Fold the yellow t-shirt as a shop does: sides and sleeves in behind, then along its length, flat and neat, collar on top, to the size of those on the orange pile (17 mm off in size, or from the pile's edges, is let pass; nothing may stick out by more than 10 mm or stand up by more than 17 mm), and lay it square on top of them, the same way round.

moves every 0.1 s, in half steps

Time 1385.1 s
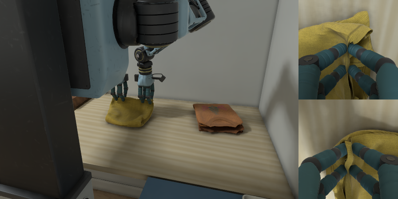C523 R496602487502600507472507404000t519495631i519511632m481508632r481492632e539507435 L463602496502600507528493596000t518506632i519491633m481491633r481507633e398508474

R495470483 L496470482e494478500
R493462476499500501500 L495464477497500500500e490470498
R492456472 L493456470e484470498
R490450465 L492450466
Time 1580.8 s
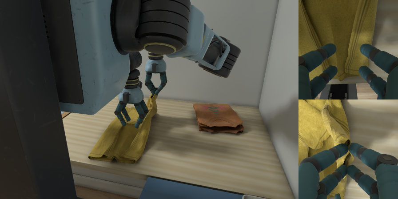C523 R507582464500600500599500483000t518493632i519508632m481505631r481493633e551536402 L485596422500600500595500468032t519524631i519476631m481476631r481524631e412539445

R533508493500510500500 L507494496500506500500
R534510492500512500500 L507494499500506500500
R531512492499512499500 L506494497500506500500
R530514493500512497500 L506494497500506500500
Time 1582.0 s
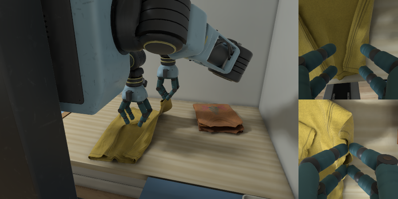C523 R519587462500600500595500470000t518493632i519508632m481504631r481493633e556537396 L488594422500600501592500461032t519524631i519476631m481476631r481524631e415538445

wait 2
L499500499
Lt500501500i500499500m500499500r500501500
L496502499500500497500
L492504497497502494500
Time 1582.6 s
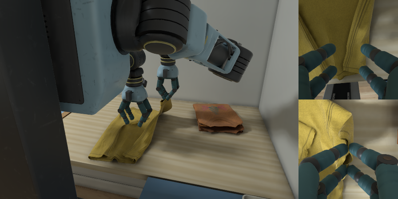C523 R519587462500600500595500470000t518493632i519508632m481504631r481493633e556537395 L488594422500600500592500461033t519525631i519475631m481475631r481525631e415538445

L489508497496502490500
L487508496494502489500
L486512497494502486500
L486514497493504484500
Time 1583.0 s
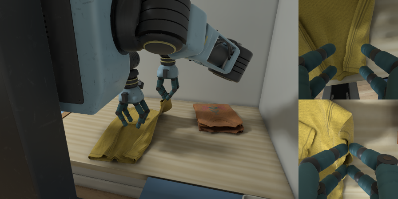C523 R519587462500600500595500470000t518493632i519508632m481504631r481493633e556537395 L486596421507600497591492460034t519525631i519475631m481475631r481525631e410539445

L483516497492504483500
L482518496492506480500
L482520496490506479500
L480522497492506477500
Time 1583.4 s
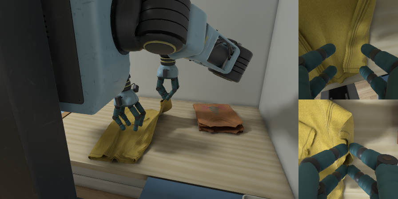C523 R519587462500600500595500470000t518493632i519508632m481504631r481493633e556537395 L484600421519598491588479458034t519525631i519475631m481475631r481525631e401542446

L482524496490504479500
L483522497490504479500
L486522497490506482500
L489518497492506483500
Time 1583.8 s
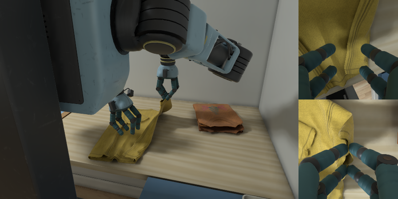C523 R519587462500600500595500470000t518493632i519508632m481504631r481493633e556537395 L482603420530594485584467457034t519525631i519475631m481475631r481525631e391545444

L490516496493504484500
L492514497494504486500
L493512499494502489500
L493510499494502491500
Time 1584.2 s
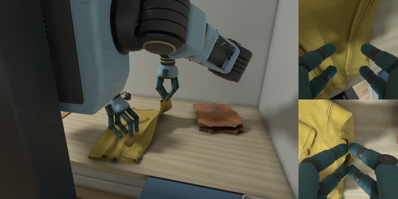C523 R519587462500600500595500470000t518493632i519508632m481504631r481493633e556537395 L480606420537591481580458457034t519525631i519475631m481475631r481525631e386546442

hold
L499502499
hold
hold
hold
Rm500459464
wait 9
L501500501500502500500t500504500i500496500m500496500r500504500
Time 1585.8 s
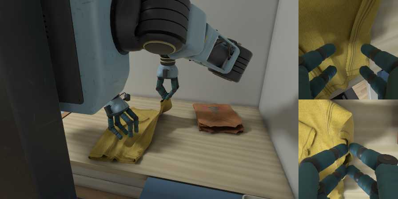C523 R519587462500600500595500470000t518493632i519508632m481504631r481493633e556537396 L480606420538590479579457457034t519525631i519475631m481475631r481525631e384547442

L506500503
L511500506500504500500
L513500507500504500500
L515500510501506499500
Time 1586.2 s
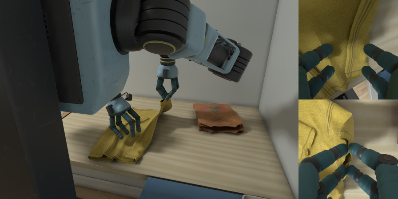C523 R519587462500600500595500470000t518493632i519508632m481504631r481493633e556537396 L482607421538590478578457456041t519529631i519471631m481471631r481529631e386547442

L517502511
L520504512501506499500
L521506510500506500500
L523508512500508500500
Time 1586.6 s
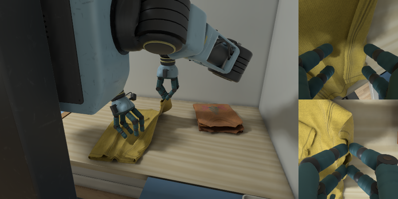C523 R519587462500600500595500470000t518493632i519508632m481504631r481493633e556537396 L485607423537590478577457453041t519529631i519471631m481471631r481529631e390547443

L525508512500508500500
L525514512
L525516512
L524518507
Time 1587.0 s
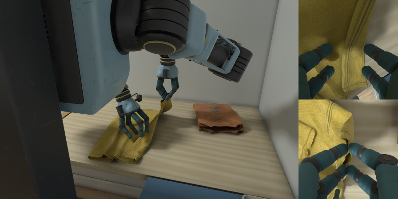C523 R519587462500600500595500470000t518493632i519508632m481504631r481493633e556537396 L489609425536590476575457450041t519529631i519471631m481471631r481529631e395547443

L523516503
L524512496
L526508492
L524502488
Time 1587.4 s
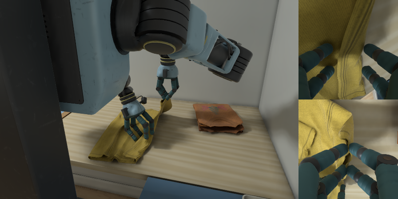C523 R519587462500600500595500470000t518493632i519508632m481504631r481493633e556537396 L495612426536590476575457450041t519529631i519471631m481471631r481529631e400548442

L521500487
L516500487
L513500490
L511498489
